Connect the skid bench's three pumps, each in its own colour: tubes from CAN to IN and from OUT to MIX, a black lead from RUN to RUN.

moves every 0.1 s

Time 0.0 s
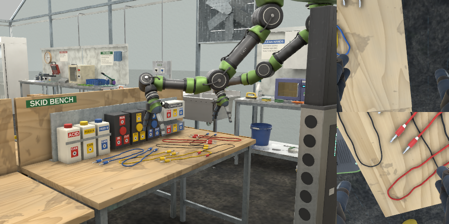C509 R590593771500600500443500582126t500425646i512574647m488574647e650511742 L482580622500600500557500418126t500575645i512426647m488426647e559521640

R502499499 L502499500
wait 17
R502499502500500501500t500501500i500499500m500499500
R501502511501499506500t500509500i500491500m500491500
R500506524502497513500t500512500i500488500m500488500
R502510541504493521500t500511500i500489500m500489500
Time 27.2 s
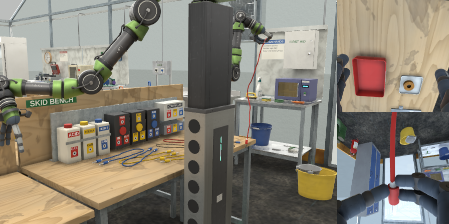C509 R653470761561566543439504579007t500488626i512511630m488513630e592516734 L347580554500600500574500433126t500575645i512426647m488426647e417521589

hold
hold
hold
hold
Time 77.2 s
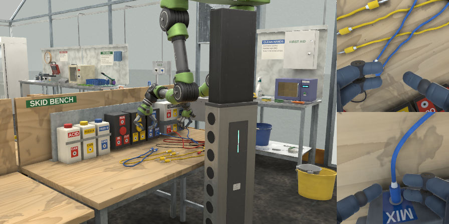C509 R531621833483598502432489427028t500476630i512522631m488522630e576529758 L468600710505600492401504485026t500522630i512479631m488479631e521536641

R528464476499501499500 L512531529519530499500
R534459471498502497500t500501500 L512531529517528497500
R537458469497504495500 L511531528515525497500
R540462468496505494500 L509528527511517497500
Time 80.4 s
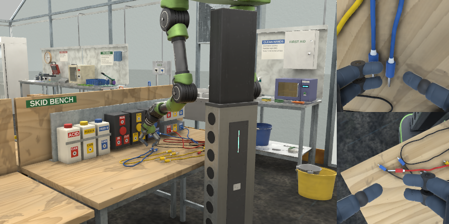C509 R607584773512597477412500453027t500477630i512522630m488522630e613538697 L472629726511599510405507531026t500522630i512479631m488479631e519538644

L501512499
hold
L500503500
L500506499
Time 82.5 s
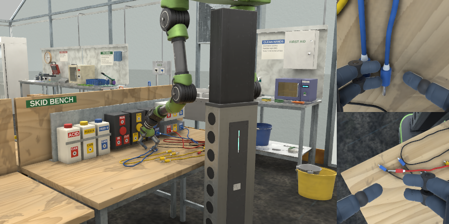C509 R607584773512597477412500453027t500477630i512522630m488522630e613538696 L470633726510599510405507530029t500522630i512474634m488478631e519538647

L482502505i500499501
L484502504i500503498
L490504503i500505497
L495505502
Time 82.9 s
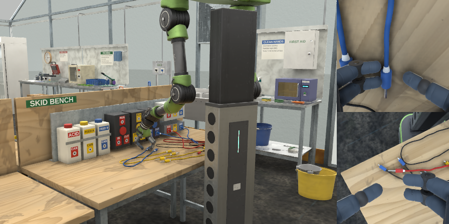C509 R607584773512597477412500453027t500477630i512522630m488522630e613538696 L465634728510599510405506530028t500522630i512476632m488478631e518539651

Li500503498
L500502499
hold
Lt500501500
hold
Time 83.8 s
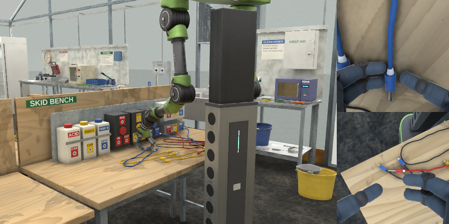C509 R607584773512597477412500453027t500477630i512522630m488522630e613538696 L465635728509599510405505529018t500518629i512483631m488483631e517540652

L502508499t500496501i500505500m500505500
Lt500496501i500505500m500505500
L502508498500500499500t500497501i500505500m500505500
Lt500502501i500505500m500500499
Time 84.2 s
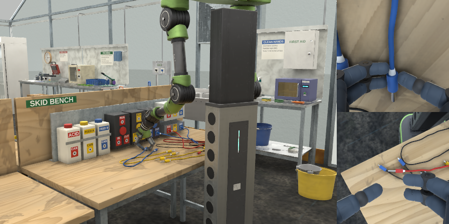C509 R607584773512597477412500453027t500477630i512522630m488522630e613538696 L465635728508599511405504529010t500514628i512487630m488487632e517540652

Lt500499500i500502499m500503498
Lt500492496i500506497m500508495
Lt500486493i500510495m500513494
Lt500486492i500511495m500513493
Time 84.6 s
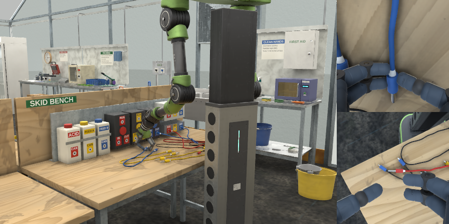C509 R607584773512597477412500453027t500477630i512522630m488522630e613538696 L465636728508599511405505529007t500513626i512489629m488488630e517540652

hold
hold
L501498498
L501489498499500499500
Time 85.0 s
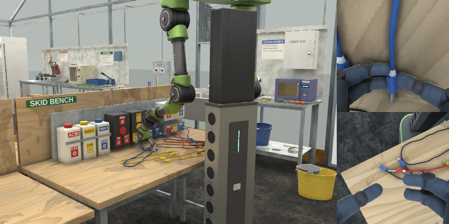C509 R607584773512597477412500453027t500477630i512522630m488522630e613538696 L465636728509599510405506529007t500513626i512489629m488488630e517540652

L499472497499499499500
L496455495499497499500t500490496i500508496m500510495
L493447489498492499500t500492497i500507497m500509496
L490447483497486498500t500491495i500508496m500510495
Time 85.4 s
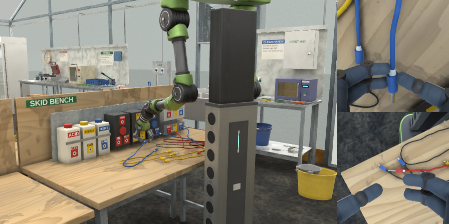C509 R607584773512597477412500453027t500477630i512522630m488522630e613538697 L463621726510599509403507523008t500513627i512489630m488487631e520539648

L485452476496480498500t500489493i500509495m500511494
L480457471495476498500t500487492i500511494m500513493
L474466465495473499500
L470475461496471500500t500487492
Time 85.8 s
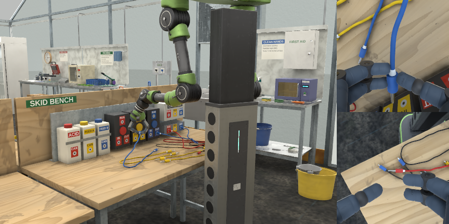C509 R607584773512597477412500453027t500477630i512522630m488522630e613538696 L456606715509599507401510494007t500513627i512489630m488487631e524538648

L467485457497470501500
L466494456498470503500
L465502455499470504500
L465509456499471505500
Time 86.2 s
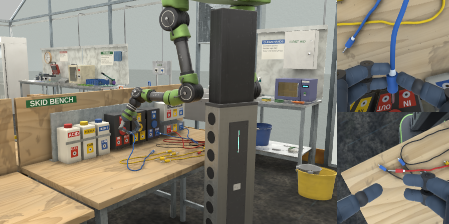C509 R607584773512597477412500453027t500477630i512522630m488522630e613538696 L444604700504600508409507458007t500513627i512489630m488487631e528538653

L466518458499474506500
L468526462499477507500
L468534473500482507500
L467539485500487506500
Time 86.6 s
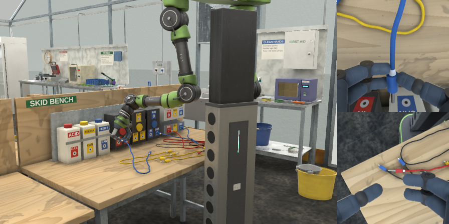C509 R607584773512597477412500453027t500477630i512522630m488522630e613538696 L432613688495600508424501436007t500513627i512489630m488487631e526539659

L468536499500493505500
L472530508
L479521512500499502500
L486514511500500502500
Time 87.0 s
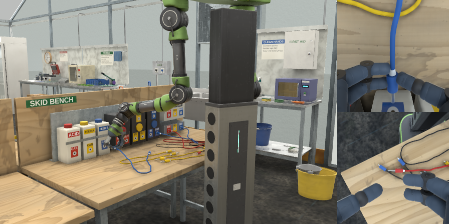C509 R607584773512597477412500453027t500477630i512522630m488522630e613538696 L422624690491599508427499432007t500513627i512489630m488487631e516541664

L493507506t500488493i500510494m500512493
Lt500491496i500507496m500510495
hold
hold
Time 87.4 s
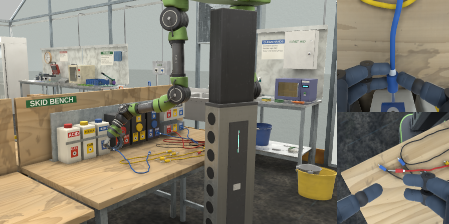C509 R607584773512597477412500453027t500477630i512522630m488522630e613538696 L421625691490599508426498432008t500513627i512489630m488487631e514541665

L496498504500499499500i500508496
L491496508
L487496512
L487497512500500499500
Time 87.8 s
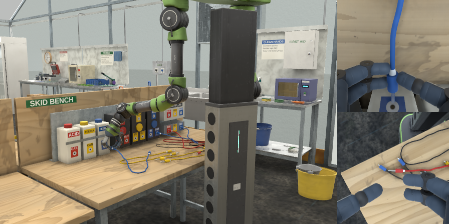C509 R607584773512597477412500453027t500477630i512522630m488522630e613538696 L418624694491599508427499432008t500513627i512489630m488487631e511541666

L489498511500500499500
L491498509
L495499505
hold
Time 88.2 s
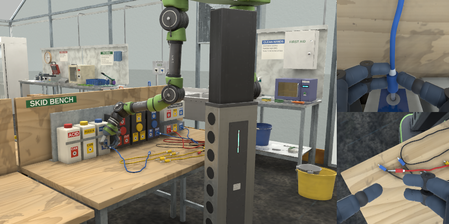C509 R607584773512597477412500453027t500477630i512522630m488522630e613538696 L415624697492599508427499432008t500513628i512489630m488487631e506542669

hold
hold
L497499503
L493498506
L490498509
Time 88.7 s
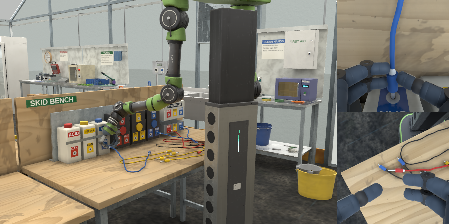C509 R607584773512597477412500453027t500477630i512522630m488522630e613538696 L414624698492599507427499432008t500513627i512489630m488487631e505541669

L487498511t500489493i500509495m500511494
L487499512t500487492i500510494m500512493
L487498512t500486491i500512493m500514492
L486497513
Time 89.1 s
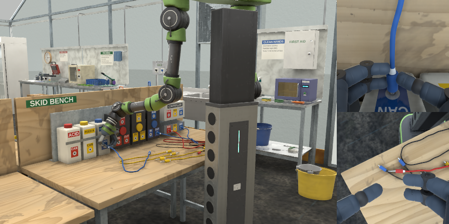C509 R607584773512597478412500453027t500477630i512522630m488522630e613538696 L412624700492599507427499431007t500512627i512489630m488487631e502541671

L485497514
L488499511
L490498510
hold
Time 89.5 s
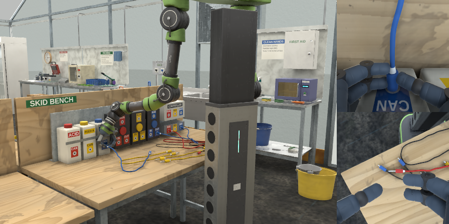C509 R607584773512597478412500453027t500477630i512522630m488522630e613538696 L410624701492599507427499431007t500512627i512489630m488487631e499541672

hold
hold
hold
L497499503
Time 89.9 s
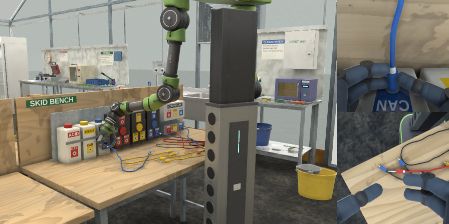C509 R607584773512597478412500453027t500477630i512522630m488522630e613538696 L410624701492599507427499431007t500512627i512489630m488487631e499541672

L502499498
L503500497
hold
hold
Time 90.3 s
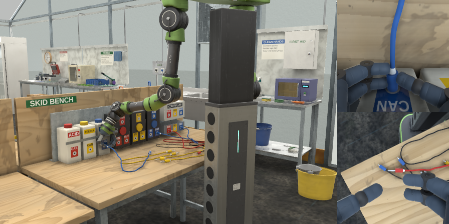C509 R606584774512597477412500453027t500477630i512522630m488522630e613538697 L410624701491599508427499432007t500512627i512489630m488488631e501541671

hold
hold
Lt500489493i500510494m500512493
Lt500497498i500502498m500504497
Lt500507502i500493500m500494499
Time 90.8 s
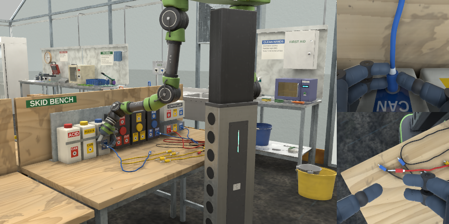C509 R607584773512597477412500453027t500477630i512522630m488522630e613538697 L410624701492599508427499432008t500513627i512489630m488487631e501541671

Lt500510503i500490501m500491500
Lt500510503i500489501m500491500
Li500494501
Lt500502500m500498500
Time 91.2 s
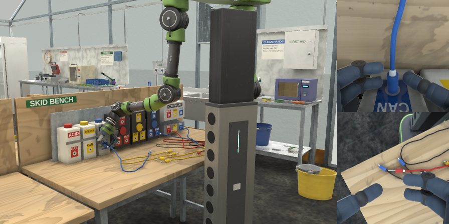C509 R607584773512597477412500453027t500477630i512522630m488522630e613538696 L411624701492599508427499432027t500523630i512478631m488479630e501541671

hold
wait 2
L504494497
L511486493
L522475490500503499500
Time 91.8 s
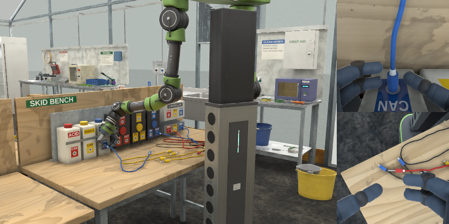C509 R607584773512597477412500453027t500477630i512522630m488522630e613538696 L412622700492599508427499432027t500523629i512478631m488478630e503541670

L533465489500508499500
L544460493500515497500
L552461501499521495500
L556468509498525491500
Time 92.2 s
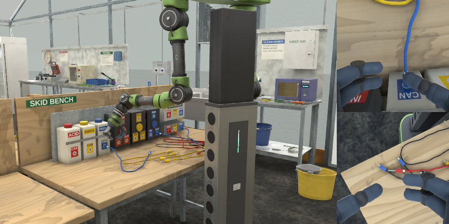C509 R607584773512597477412500453027t500477630i512522630m488522630e613538696 L425609698496600508418501443027t500523629i512478631m488478630e517541662

L559476514497528488500
L560485518496530486500
L561493521496530486500
L561505520498529490500
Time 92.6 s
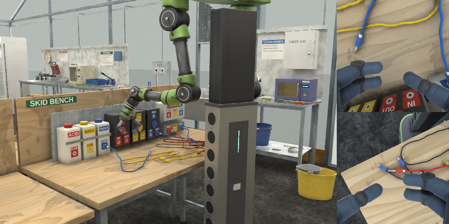C509 R607584773512597477412500453027t500477630i512522630m488522630e613538696 L447603704512599502404512475027t500523629i512478631m488478630e525539654

L560518515501526497500
L554527507506521504500
L545530500511514511500
L534526497514508513500
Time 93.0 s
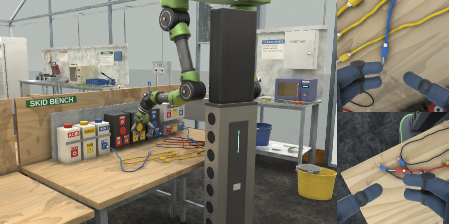C509 R607584773512597477412500453027t500477630i512522630m488522630e613538697 L466610707510599503401510502027t500523629i512478631m488478630e530534639

L524520496513504511500
L515513497510502507500
hold
hold
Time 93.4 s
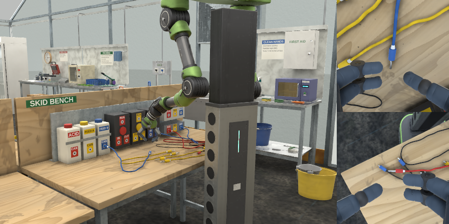C509 R607584773512597477412500453027t500477630i512522630m488522630e613538697 L472616706500599515400499506027t500523629i512478631m488478630e531529628

hold
hold
hold
L500509499499500501500
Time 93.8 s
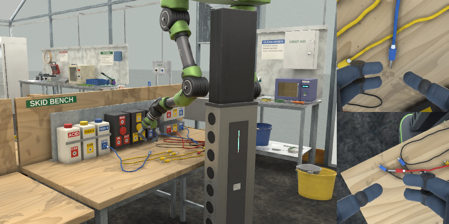C509 R607584773512597477412500453027t500477630i512522630m488522630e613538696 L472616707500599515400499506027t500523629i512478631m488478630e531529628

L500518498497500501500
L500530498496501501500
L500535499496502501500
L501535499497501500500
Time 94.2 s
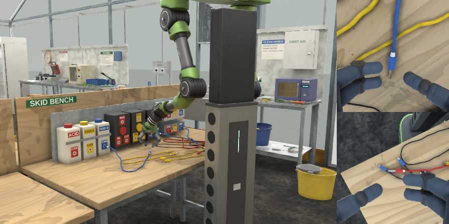C509 R607584773512597477412500453027t500477630i512522630m488522630e613538696 L472625706499599512400498507027t500523629i512478631m488478630e528531631

L500530499
L501522499499500500500
L500514499
hold
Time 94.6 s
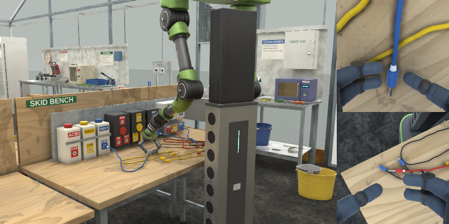C509 R607584773512597477412500453027t500477630i512522630m488522630e613538696 L472633706499600510400498507027t500523629i512478631m488478630e525533634

hold
hold
hold
L500501500t500496500i500504500m500504500
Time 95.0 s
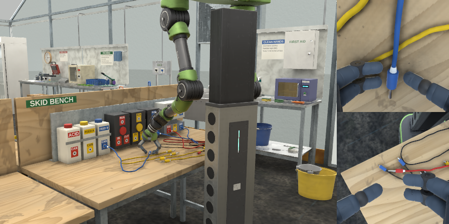C509 R607584773512597477412500453027t500477630i512522630m488522630e613538696 L472634706499600510400498507027t500523629i512478631m488478630e525533634

L500502500t500495500i500505500m500505500
L500505500500500501500m500505500
L499508500t500495500i500500501m500505500
L499508500t500495500i500500501m500505500
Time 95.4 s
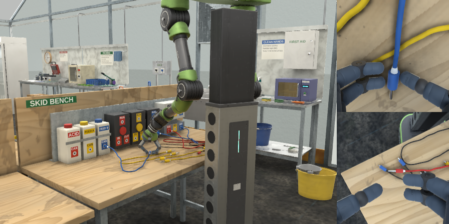C509 R607584773512597477412500453027t500477630i512522630m488522630e613538696 L473634706498600509400498507019t500518629i512480629m488483630e525534635

Lt500495500i500499501m500505500
Lt500495500i500498502m500505500
Lt500497498i500500502m500502499
L498506499t500491494i500506500m500507496
